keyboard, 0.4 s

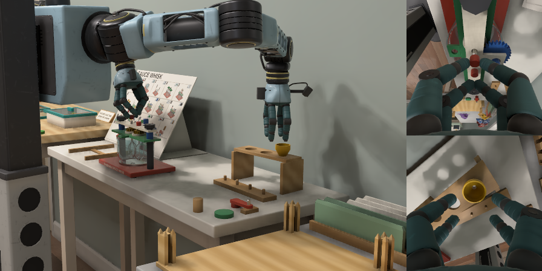R 192 278 1545, 0 100 0, 5 0 -100, 48, tips 18 -32 131, 19 32 131, -19 32 131, -19 -33 131. L -212 256 1795, 19 94 -30, 84 0 54, 11, tips 19 14 131, 19 -13 131, -19 -6 130, -19 7 130. Base. Camera 430, 0 18 98, 100 0 0

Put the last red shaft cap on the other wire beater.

L> f11 s1 x11
